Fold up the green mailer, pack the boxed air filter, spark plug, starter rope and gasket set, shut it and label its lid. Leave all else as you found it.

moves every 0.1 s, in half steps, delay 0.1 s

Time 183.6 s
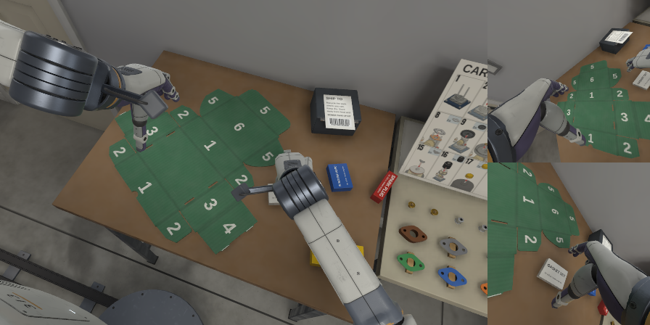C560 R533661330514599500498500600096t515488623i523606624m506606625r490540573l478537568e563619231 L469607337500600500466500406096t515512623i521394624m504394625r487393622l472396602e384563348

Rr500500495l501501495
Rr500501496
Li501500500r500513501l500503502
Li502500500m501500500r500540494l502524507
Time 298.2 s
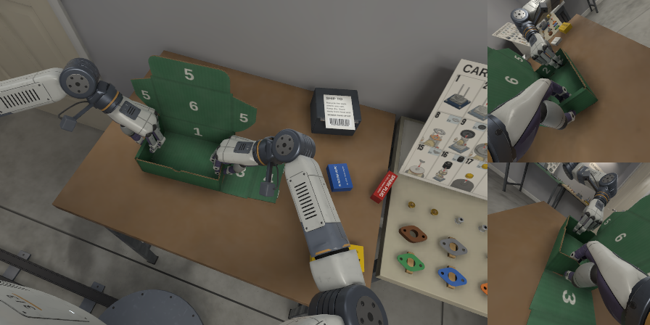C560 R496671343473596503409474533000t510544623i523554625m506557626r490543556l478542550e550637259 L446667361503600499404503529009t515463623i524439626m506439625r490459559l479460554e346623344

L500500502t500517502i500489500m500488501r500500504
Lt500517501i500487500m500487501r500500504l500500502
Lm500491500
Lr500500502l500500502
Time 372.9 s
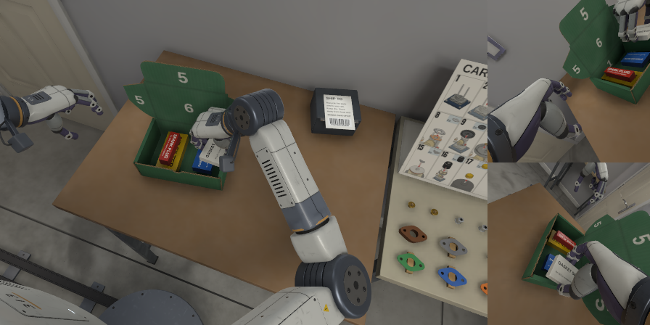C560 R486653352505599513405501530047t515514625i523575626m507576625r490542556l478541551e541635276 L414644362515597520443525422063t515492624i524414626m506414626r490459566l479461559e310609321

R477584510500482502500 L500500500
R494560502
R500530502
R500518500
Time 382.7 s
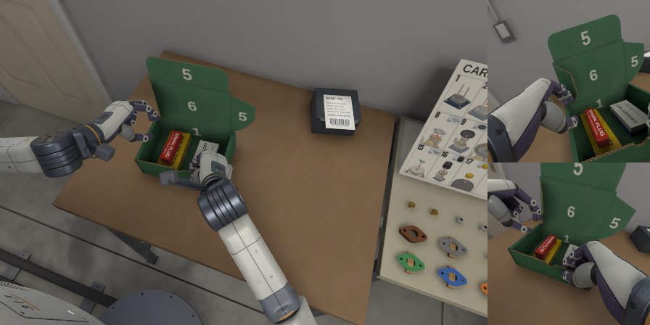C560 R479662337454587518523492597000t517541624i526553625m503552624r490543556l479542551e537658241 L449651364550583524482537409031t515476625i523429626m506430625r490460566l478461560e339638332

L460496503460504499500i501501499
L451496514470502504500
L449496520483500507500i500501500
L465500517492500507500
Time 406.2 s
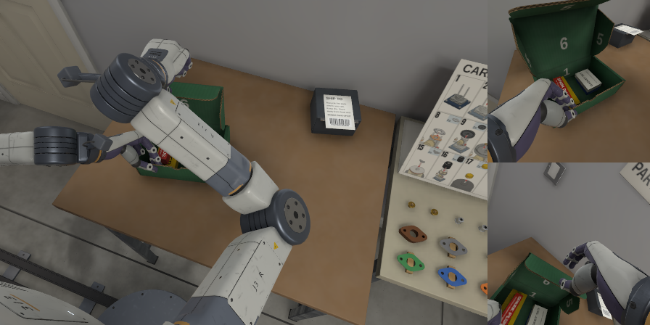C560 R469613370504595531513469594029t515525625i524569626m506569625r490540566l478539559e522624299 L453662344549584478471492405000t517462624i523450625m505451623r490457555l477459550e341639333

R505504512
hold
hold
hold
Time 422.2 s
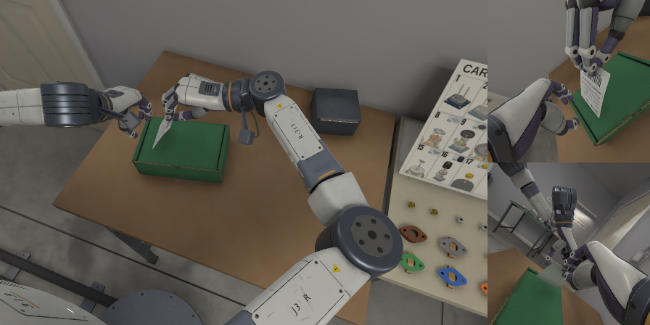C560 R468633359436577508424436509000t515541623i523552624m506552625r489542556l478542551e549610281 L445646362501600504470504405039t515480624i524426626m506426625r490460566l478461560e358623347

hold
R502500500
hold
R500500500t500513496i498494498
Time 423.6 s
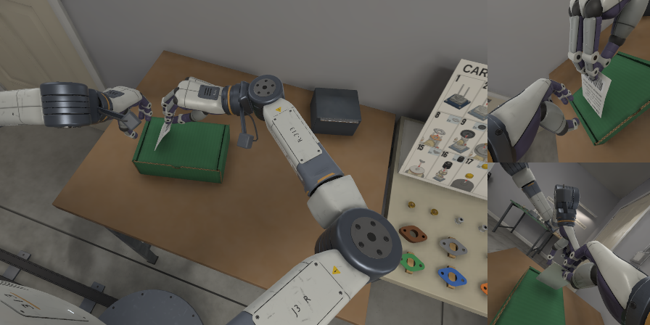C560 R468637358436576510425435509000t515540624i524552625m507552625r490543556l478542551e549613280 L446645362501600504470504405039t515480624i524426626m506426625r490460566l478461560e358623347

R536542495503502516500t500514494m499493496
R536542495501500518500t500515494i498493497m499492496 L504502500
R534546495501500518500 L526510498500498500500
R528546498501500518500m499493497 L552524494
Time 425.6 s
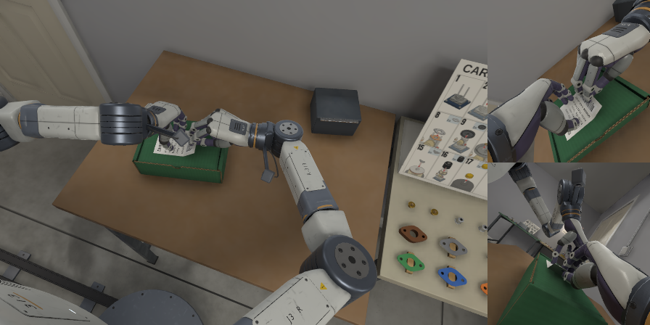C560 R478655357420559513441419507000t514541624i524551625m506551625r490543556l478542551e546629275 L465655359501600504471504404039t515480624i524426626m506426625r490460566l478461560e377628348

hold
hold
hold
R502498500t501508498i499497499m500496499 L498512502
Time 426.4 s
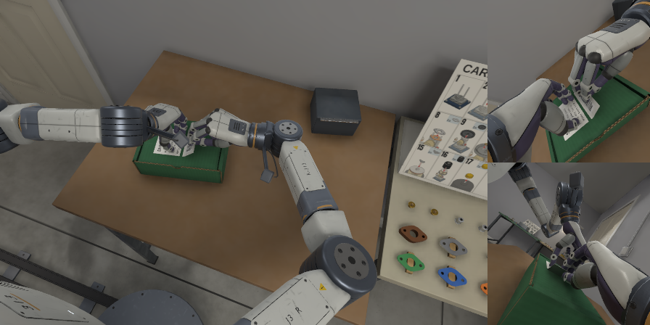C560 R478654357421559513441420507000t513537625i524552625m506552625r490543556l478542551e546629275 L465656359502600504471504405039t515480624i524426626m506426625r490460566l478461560e377629347

R506494504t502487499i500514501m500514500r501497503l501497503 L498524502
R508494503t503488498r500499505l501498505
R510492503t503492498r500499503l501499503
R522494500t503494499i500502500r500501505l500500502
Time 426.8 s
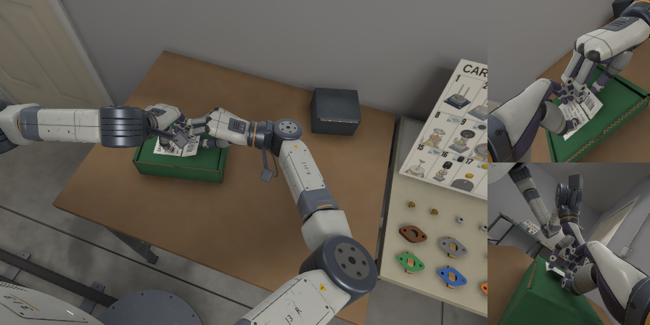C560 R478653357420559513441419507025t513526624i524565625m506566625r490541559l479539554e546628275 L465657359502600504470504405039t515480624i523426625m506426625r490460566l478461560e377629347

R534496499t503497500r500499505l500500502 L498524502502498502500
R542498499 Lt499501501
R542498499t502500500r500500502 Lt496501501
R542498499r500500501l501500502 Lt494503501i501500499
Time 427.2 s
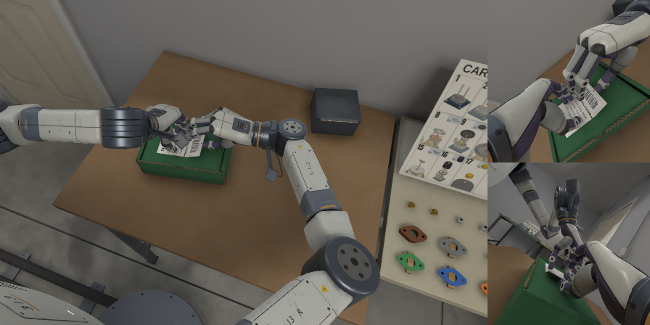C560 R482652356420559513441419507030t516522624i524567625m506567625r490540565l478539557e547628274 L466657359503600504471505404037t521478624i523426626m506426625r490460566l478461560e377629347

R542498499t501501500 Lt492504501i501501500m500500501
R544496499 Lt490506501
R542496499t499501500l500500501 Lt489507501
R522502500t498503501 Lt489507501
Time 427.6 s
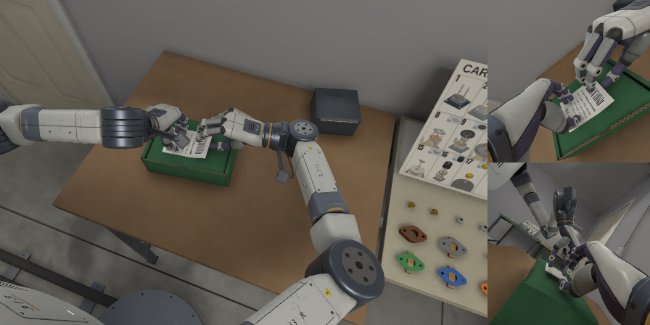C560 R488652355420559513441419507029t517523624i524567625m506567625r490540566l479539559e548627273 L466656359502600504471505404036t519477624i524426625m506426625r490460566l478461560e377629347

hold
R500502504 Lt491507500
hold
hold
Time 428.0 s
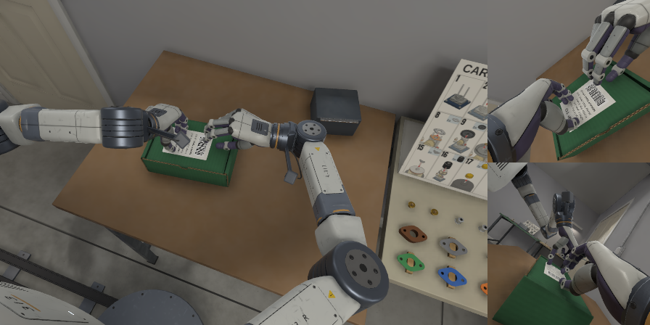C560 R490652355421559513441419507026t515526625i524567625m506567625r490540566l479539559e549626273 L466656359502600504471505404039t514480625i524427626m506426626r490460566l478461560e377629347

Lm500499500
Lt496503500
R498504506
Lt498501501
Lt500500501
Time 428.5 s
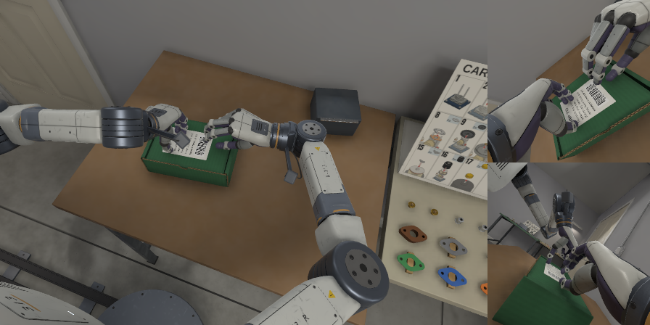C560 R490652355421559513441420507026t515526625i524567625m506567625r490540566l479539559e548626273 L466656359502600504471504404042t511483624i524427626m506426625r490460566l478461560e377629347

hold
Lt501499501
Lt501499500
Lt502499500m500501500
Lt502499500i500499500m500500499
R526494498 L498520502t503501500i500497500m500497500
R565482487 L500510500500500500500t503501500
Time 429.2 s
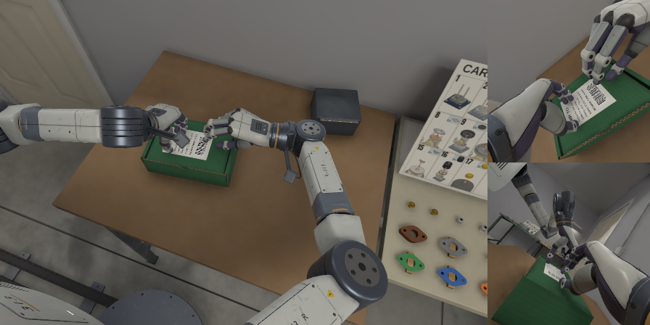C560 R490652355421559513441420507026t515526625i524567625m506567625r490540566l479539559e549626273 L465656359502600504471504404042t512483624i524426626m506426625r490460566l478461560e377629347

R596468474 L504498500502506500500t504501500
R603458464 L506484500502516500500i499497500
R597448456 L530480496502518500500
R593444453 L565486491502510500500t499500500i500499500e558484503
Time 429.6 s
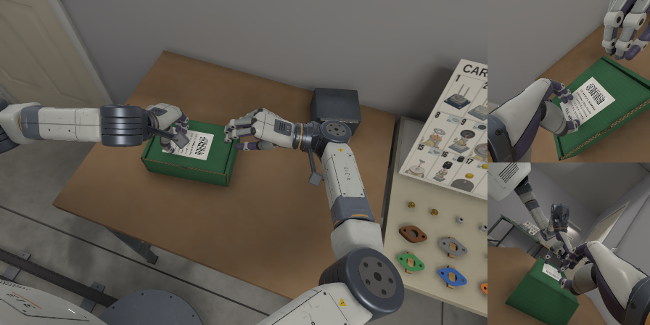C560 R505647351421559513441420507026t515526625i524567625m506567625r490540566l479539559e553623268 L466656359501600504467504406045t516483624i524424625m506423625r490460566l478461560e377628347

R591446455 L573502488
R595448454 L548512494i500501500
R573462464 L514518499
R535476481 L498518500
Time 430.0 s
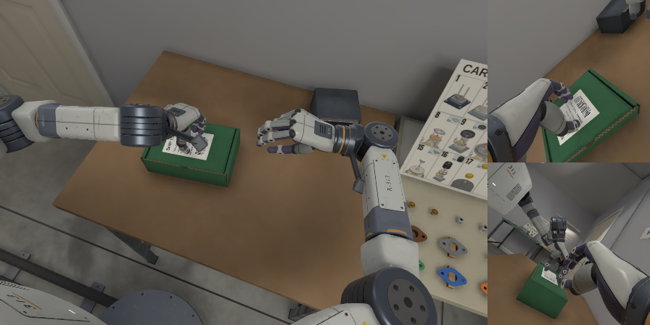C560 R523636342421559513441419507026t515526625i524567625m506567625r490540566l479539559e558617261 L477655358501600504463504407046t515484624i524423625m506423625r490460566l478461560e386627347

L496514500
hold
L500500502
L502486500
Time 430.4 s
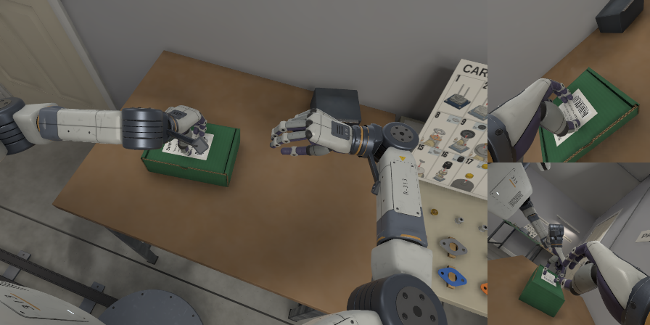C560 R528633340421559513441420507026t515526625i524567625m506567625r490540566l479539559e559615259 L477656358502600504463505407046t516484624i523423625m506423625r490460566l478461560e386628347

L520482496t499499500
L543486491
L549500488
L530510494
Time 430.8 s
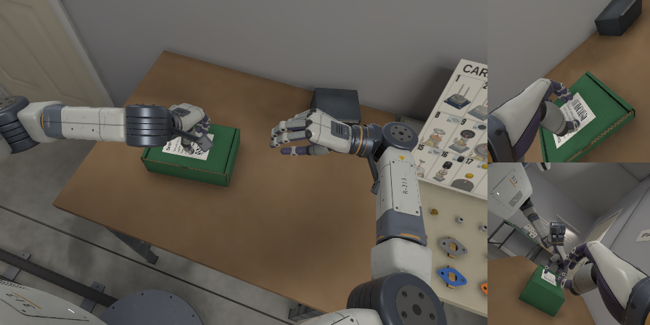C560 R528633340421559513441420507026t515526625i524567625m506567625r490540566l479539559e559615259 L482654357502600504463504407045t515483624i523423625m506423625r490460566l478461560e393627346

L508518499
L498520502
L498514500
hold
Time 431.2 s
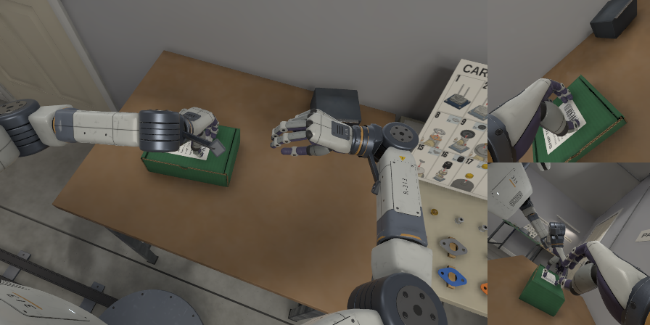C560 R528633340421559513441420507026t515526625i524567625m506567625r490540566l479539559e559615259 L484656356502600504463505407045t515483624i523423625m506423625r490460566l478461560e394628346

L490488503t500501500
L477454508502502500500t501501500e481474516
L451432514e460466521
L427432518506504498500e431470521
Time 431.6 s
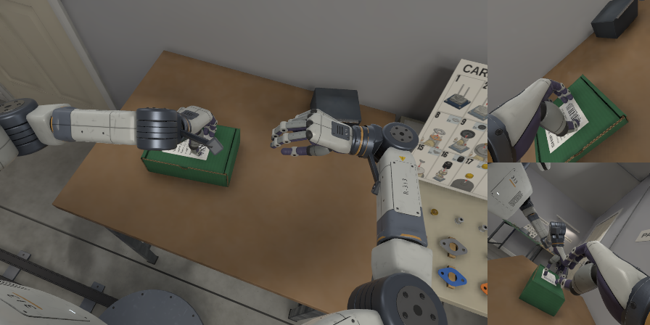C560 R528634340421559513441419507026t515526625i524567625m506567625r490540566l479539559e559615259 L483654357502600504463505407045t515483624i523423625m506423625r490460566l478461560e392626347

L409450521506504498500e411482515
L404458526506506498500e402486510
L402460526506506498500e398484504
L404460526506504498500e396480500
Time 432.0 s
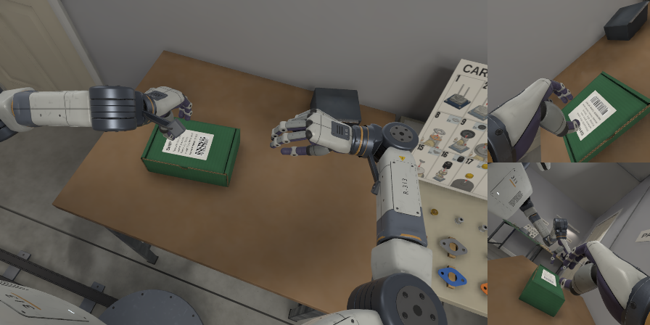C560 R528633340421559513441420507026t515526625i524567625m506567625r490540566l479539559e559615259 L465641361504600509460510409045t515483624i523423625m506423625r490460566l478461560e372621350

L404460524508504497500
L404460524506504498500
L402460526506506498500
L404460526506504498500
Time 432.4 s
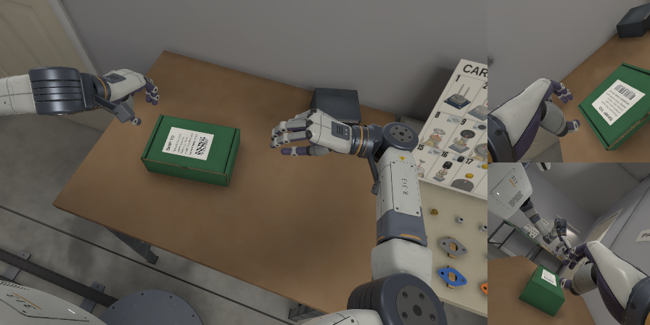C560 R528633340421559513441419507026t515526625i524567625m506567625r490540566l479539559e559615259 L448634365506599513458514411045t515483624i523423625m506423625r490460566l478461560e357618349

L427470520506504498500
L463484509
hold
L502500500
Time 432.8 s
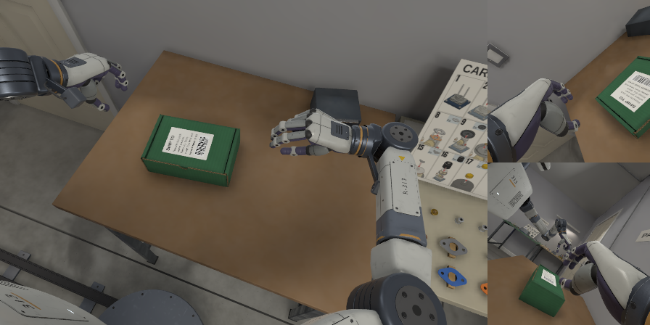C560 R528633340421559513441420507026t515526625i524567625m506567625r490540566l479539559e559615259 L434628369508598516456518412045t515483624i523423625m506423625r490460566l478461560e341615344

hold
hold
hold
R500500498
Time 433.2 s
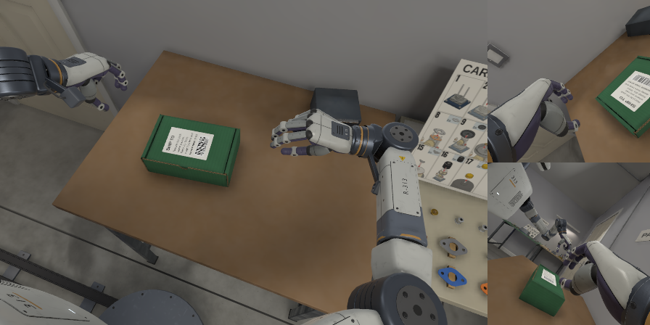C560 R528633340421559513441420507026t515526625i524567625m506567625r490540566l479539559e559615259 L434628369508598516455518412045t515483624i523423625m506423625r490460566l478461560e341615344

R500498496
hold
hold
hold
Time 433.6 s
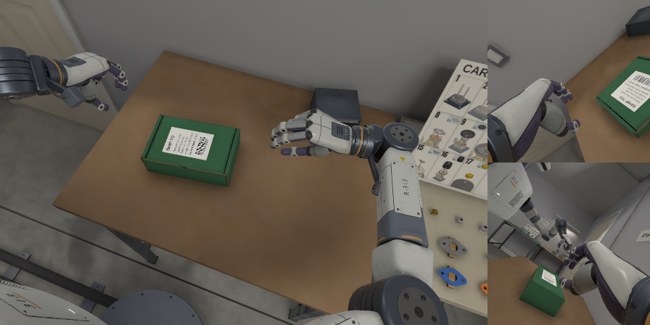C560 R528633339421559513441420507026t515526625i524567625m506567625r490540566l479539559e560615259 L434628369508598516456518412045t515483624i523423625m506423625r490460566l478461560e341615344

hold
hold
hold
hold
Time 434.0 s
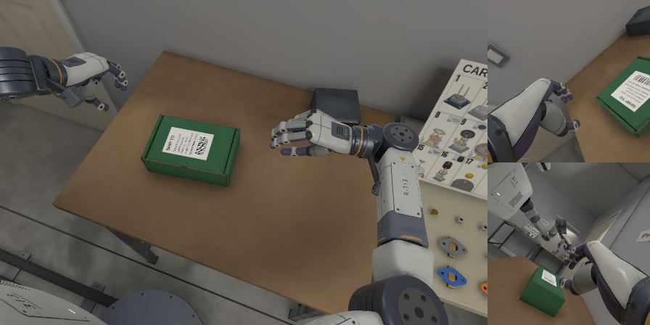C560 R528633339421559513441420507026t515526625i524567625m506567625r490540566l479539559e560615259 L434628369508598516456518412045t515483624i523423625m506423625r490460566l478461560e341615344

hold
hold
hold
hold
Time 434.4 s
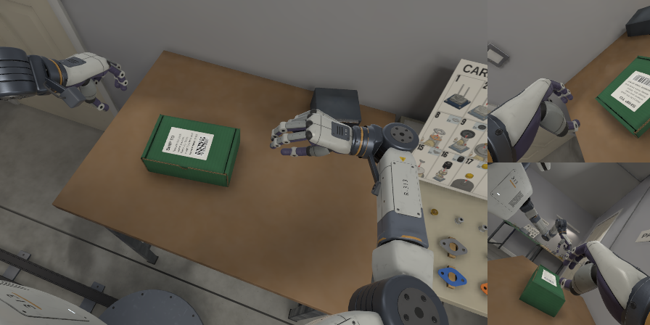C560 R528633339421559513441420507026t515526625i524567625m506567625r490540566l479539559e560615259 L434628369508598516456518412045t515483624i523423625m506423625r490460566l478461560e341615344

done
